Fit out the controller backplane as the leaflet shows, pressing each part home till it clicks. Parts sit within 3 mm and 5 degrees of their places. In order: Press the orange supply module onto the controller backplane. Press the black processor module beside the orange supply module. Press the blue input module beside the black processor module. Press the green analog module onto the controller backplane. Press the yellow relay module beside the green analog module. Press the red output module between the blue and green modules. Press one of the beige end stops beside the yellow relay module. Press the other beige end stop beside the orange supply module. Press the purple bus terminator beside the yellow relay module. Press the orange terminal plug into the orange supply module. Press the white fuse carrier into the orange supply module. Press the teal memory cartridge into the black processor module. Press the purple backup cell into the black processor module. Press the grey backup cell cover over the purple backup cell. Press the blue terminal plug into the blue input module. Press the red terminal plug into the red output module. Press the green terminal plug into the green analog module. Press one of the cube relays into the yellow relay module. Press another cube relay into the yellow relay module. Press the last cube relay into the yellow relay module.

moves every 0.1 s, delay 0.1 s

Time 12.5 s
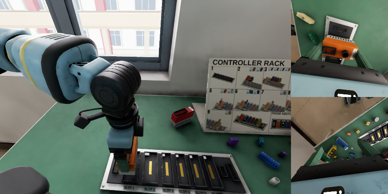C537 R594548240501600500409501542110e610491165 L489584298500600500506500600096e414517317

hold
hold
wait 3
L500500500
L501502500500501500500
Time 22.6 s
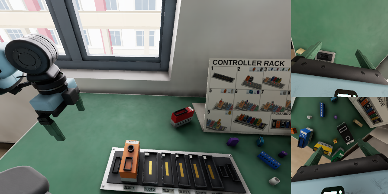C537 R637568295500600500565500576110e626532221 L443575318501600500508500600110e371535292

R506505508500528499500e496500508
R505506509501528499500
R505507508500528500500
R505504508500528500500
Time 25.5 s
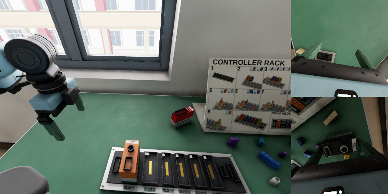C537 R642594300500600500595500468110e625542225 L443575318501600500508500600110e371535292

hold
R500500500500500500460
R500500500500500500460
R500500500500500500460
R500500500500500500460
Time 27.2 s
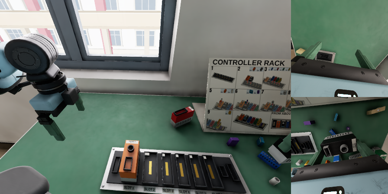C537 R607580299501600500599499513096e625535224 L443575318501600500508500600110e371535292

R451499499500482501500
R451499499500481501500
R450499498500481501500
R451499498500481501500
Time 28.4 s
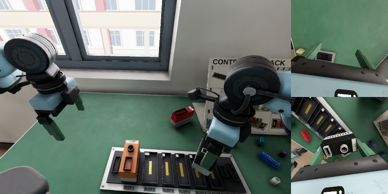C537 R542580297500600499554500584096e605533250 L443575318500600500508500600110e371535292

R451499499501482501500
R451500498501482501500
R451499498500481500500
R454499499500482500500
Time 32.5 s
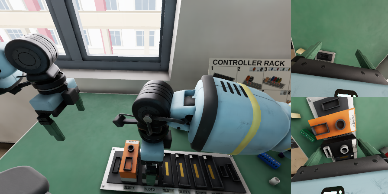C537 R505592297501600501506499600110e576538267 L443575318501600500508500600110e371535292

R501479500
R508479497500499500500
R518483494
R532489489500498501500
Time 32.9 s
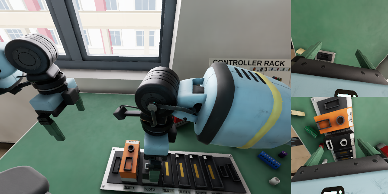C537 R508584296501600501505499600110e578535266 L443575318501600500508500600110e371535292

R542494485500497501500
R548497483500496500500
R549497482500496500500
R548497482499497500500e542501470
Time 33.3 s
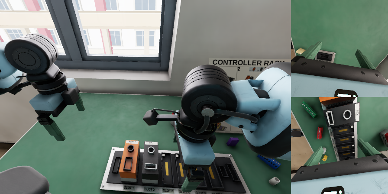C537 R526581289500600502501498600110e594534258 L443575318501600500508500600110e371535292

R548497483499497500500e538499468
R549497483499497500500
R549497482500497500500
R549497482500496499500
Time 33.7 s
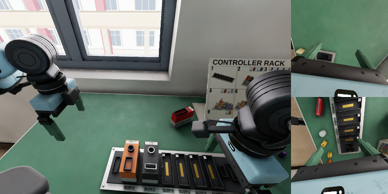C537 R548580281500600501496499600110e612535243 L443575318501600500508500600110e371535292

R549497483499496499500
R549497483499497500500
R549497483500497500500e523502454
R549497483500497500500e519501454
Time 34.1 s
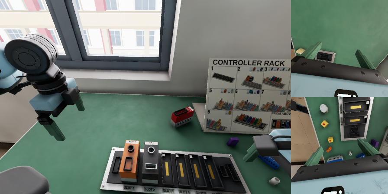C537 R570578274500600501490499600110e625537225 L443575318501600500508500600110e371535292

R548497483500497500500e514502457
R547498483500496500500e511504458
R545499484500496499500e508504462
R535502488
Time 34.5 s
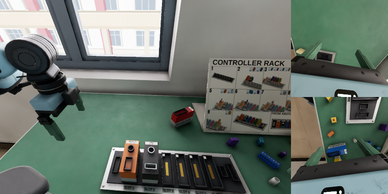C537 R591577266499600501485499599110e632539204 L443575318501600500508500600110e371535292

R523504492499499500500
R513504496
R506504498
hold
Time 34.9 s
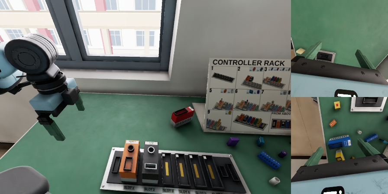C537 R600579263499600500483500599110e634540195 L443575318501600500508500600110e371535292

R500501500
hold
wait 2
R506507500
R512515500500500499500
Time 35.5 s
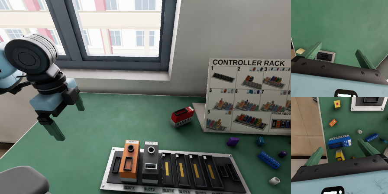C537 R600579263499600500483500599110e634541195 L443575318501600500508500600110e371535292

R512523499
R509528499
R505525500
R502518500
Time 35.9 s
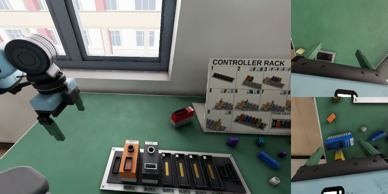C537 R605588262500600500483500599110e634544192 L443575318501600500508500600110e371535292

R500511500
R500506500
R500503500
hold
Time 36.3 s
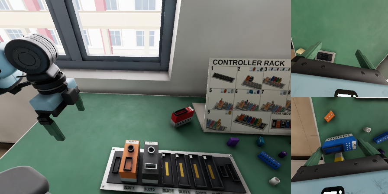C537 R605594263500600500483500599110e634546191 L443575318501600500508500600110e371535292

hold
hold
R500500500500500500460
R500500500500500500460
R500500500500500500460
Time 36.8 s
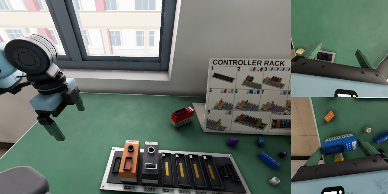C537 R605594263500600500483500599103e634546191 L443575318501600500508500600110e371535292

R500500500500500500460
R500500500500500500490
R500500500500500500490
R499494500500500500490
R497484501
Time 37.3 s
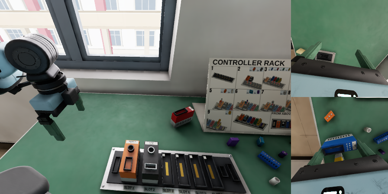C537 R605594262500600500483500599095e634546191 L443575318501600500508500600110e371535292

R488476505500501500500e499490512
R474474510500502500500e498486522
R462479515500503500500
R454488518500504500500
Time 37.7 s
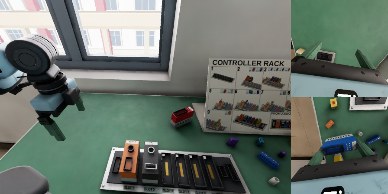C537 R597585266500600500485500599095e634543196 L443576318501600500508500600110e371535292

R452495519500504500500
R452498518500503500500
R452499518500503501500e483496545
R451500519500504501500e480493544
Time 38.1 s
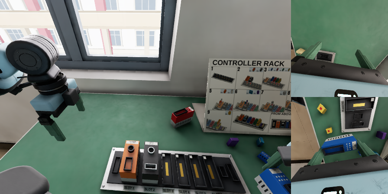C537 R576583274501600500491500600095e629541216 L443576318500600500508500600110e371535292

R452499519500504500500
R452499518500503500500
R452501518500503500500
R452499519501504500500
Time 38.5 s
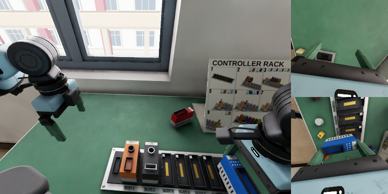C537 R555583282501600500497500600095e619539236 L443576318500600500508500600110e371535292

R452499518501504500500e465494536
R452499518500503501500e463493533
R453499518500503501500
R455499518501504500500
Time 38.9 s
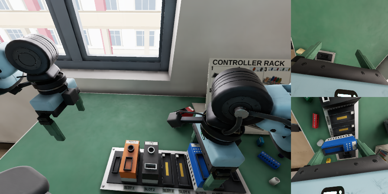C537 R531582291500600500503500600095e599535255 L443575318501600500508500600110e371535292

R462501515501503500500
R474505510
R486508505500501501500
R495507502
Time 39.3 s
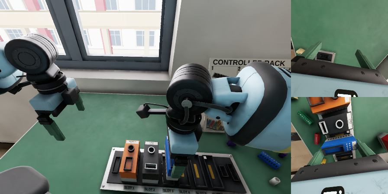C537 R519584296501600500506500600095e589536262 L443575318501600500508500600110e371535292

R499504501
R500502500
hold
hold
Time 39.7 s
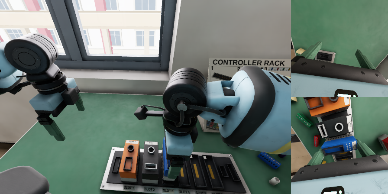C537 R518585296500600500506500600095e587537262 L443575318501600500508500600110e371535292

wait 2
R500500500
R501502500501500499500
R501503499
R500503499
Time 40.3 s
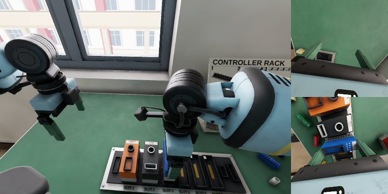C537 R518586296501600501506499600095e587537262 L443575318501600500508500600110e371535292

R500504499500499500500
R501504499
R501504500
R500504500
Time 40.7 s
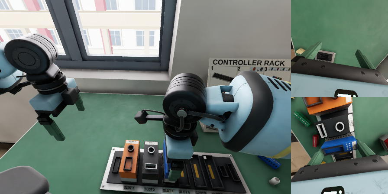C537 R519588296501600501506499600095e588538262 L443575318501600500508500600110e371535292

R500504500
R500504500
R501505500
R500506500
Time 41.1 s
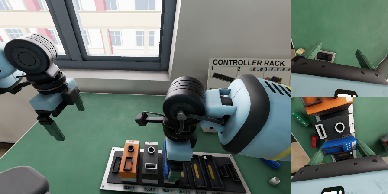C537 R519589296500600501506499600095e588539262 L443575318501600500508500600110e371535292

R500507500
R501507500
R501509500
R501510500
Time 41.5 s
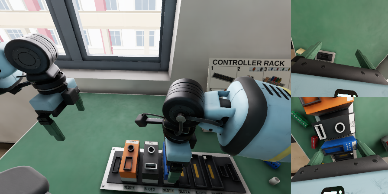C537 R519590296500600501506499600095e588540262 L443575318501600500508500600110e371535292

R501512500
R501511500
R501512500
hold
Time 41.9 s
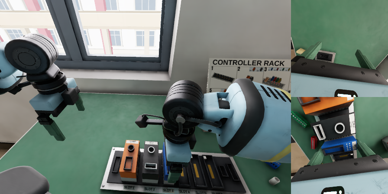C537 R519592296500600501506499600095e588540263 L443575318501600500508500600110e371535292

R500500501500500500500
R500500500
hold
hold
hold
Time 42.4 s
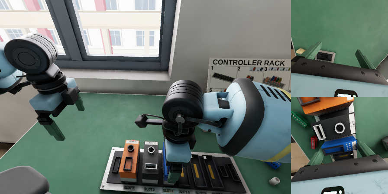C537 R519591296501600500506499600095e588540262 L443575318501600500508500600110e371535292

hold
R501501500501500499500
R501501500501500499515
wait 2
R500501500
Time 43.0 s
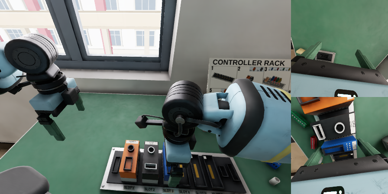C537 R519592296501600501506499600110e588540262 L443575318501600500508500600110e371535292

R499499500500500500500
R499489500
R502479500
R510478498
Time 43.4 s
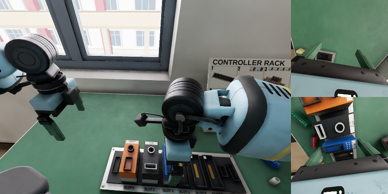C537 R519589296501600501506499600110e588539262 L443575318501600500508500600110e371535292

R521483496
R535490492500499500500
R545496490
R550498489
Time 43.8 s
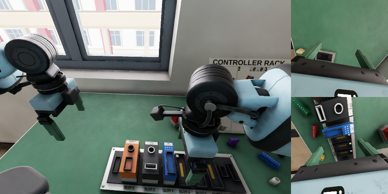C537 R530582293501600501505498600110e595536258 L443575318501600500508500600110e371535292

R551497489499499500500
R551497489
R551498489e533500464
R552498488500499500500
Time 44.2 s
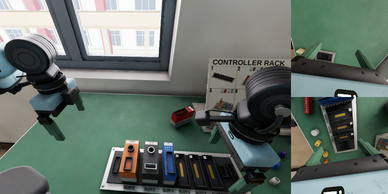C537 R553581288501600501504499600110e612537244 L443575318501600500508500600110e371535292

R551497488
R551497489
R551497490
R551497489500499500500
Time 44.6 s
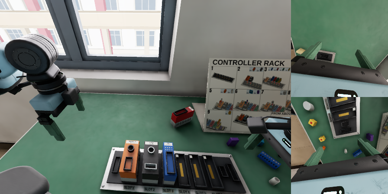C537 R578580283500600501503499600110e626539223 L443575318501600500508500600110e371535292

R552497489e514499465
R552498489
R551497489500499499500
R551497489
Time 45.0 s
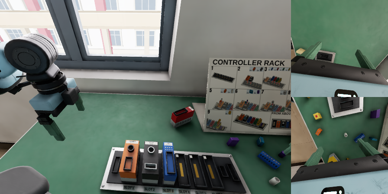C537 R598579278500600501501499600110e631539211 L443575318501600500508500600110e371535292

R551497489
R551498489
R551498489500499499500
R551497489e502498485
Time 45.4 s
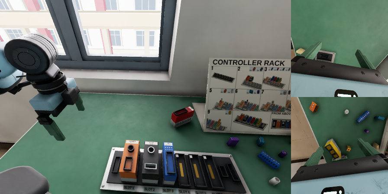C537 R621577273500600501500499600110e633541200 L443575318501600500508500600110e371535292

R551497489e501498487
R550498489500499500500e501499490
R547500490e501498495
R537502492
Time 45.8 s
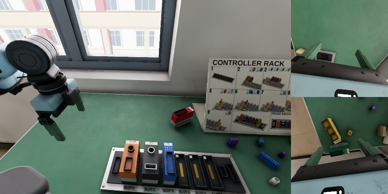C537 R643576268500600500499500600110e634540194 L443575318501600500508500600110e371534292

R526503494500500499500
R514505497
R505505500
R501503500
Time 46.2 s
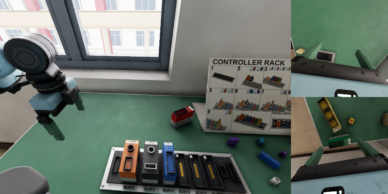C537 R653578266500600500498500600110e634540193 L443575318501600500508500600110e371535292

R500501500
hold
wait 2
R505507499
R510516498
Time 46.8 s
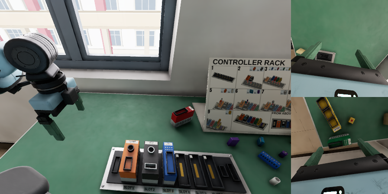C537 R653578266500600500499500600110e634540193 L443575318501600500508500600110e371535292

R510525497
R507528498
R503524498
R501518499
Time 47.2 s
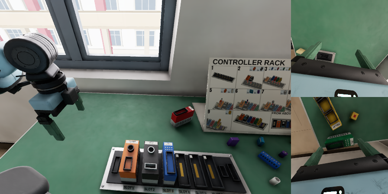C537 R657588265500600500499500600110e634543192 L443575318501600500508500600110e371535292

R500512500
R500507500499500500500
hold
hold
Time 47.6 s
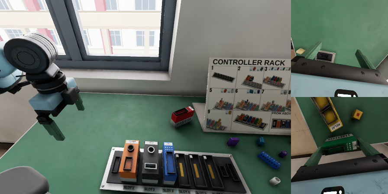C537 R657594265500600500499500600110e634545191 L443575318501600500508500600110e371535292

R500500500
hold
R500500500500500500460
R500500500500500500460
R500500500500500500460
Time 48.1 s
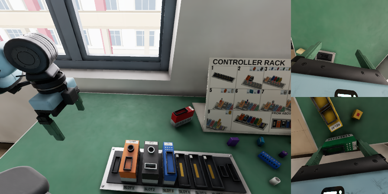C537 R657594265500600500499500600098e634545192 L443575318501600500508500600110e371535292

R500500500500500500490
R500498500500500500490
R500488500500500500490
R500475500
R499461501
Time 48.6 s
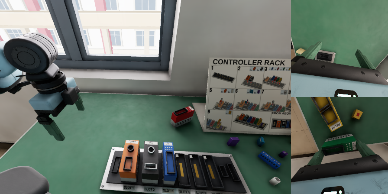C537 R657592265500600500499500600095e634545192 L443575318501600500508500600110e371535292

R495452502
R484453505500501500500
R472459508e497484509
R461473510e498487506
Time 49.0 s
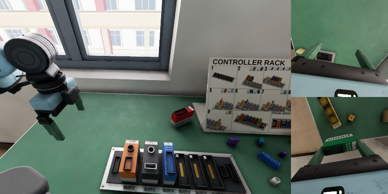C537 R654573266500600500499500600095e634539194 L443575318501600500508500600110e371535292

R453486512500501500500
R449495513
R448498514500501501500
R447500514
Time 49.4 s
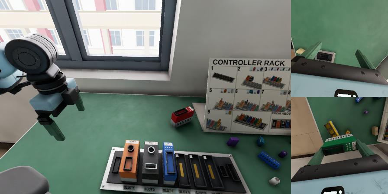C537 R634565271501600500501500600095e633536198 L443575318501600500508500600110e371535292

R447500513500501501500
R448500513e495494520
R448500513500501501500
R448500513
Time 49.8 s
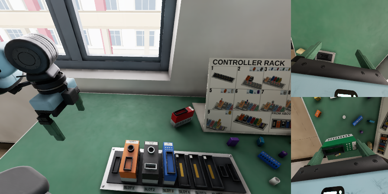C537 R611565277501600500502500600095e631535206 L443575318501600500508500600110e371535292

R448500513
R448500513500501501500
R448500514
R448500514500501500500e482492534
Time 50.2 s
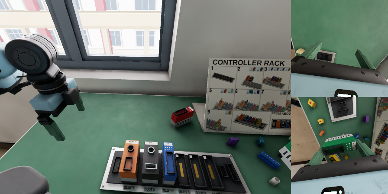C537 R588566283500600500503500600095e627533219 L443575318500600500508500600110e371535292

R448499513e479490534
R448499513e476492535
R449501513500501501500e474494534
R449505513
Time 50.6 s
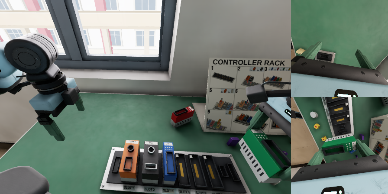C537 R565566289501600500504500600095e618530235 L443575318500600500508500600110e371535292

R452513512500501500500
R462527509
R474536506
R486534503
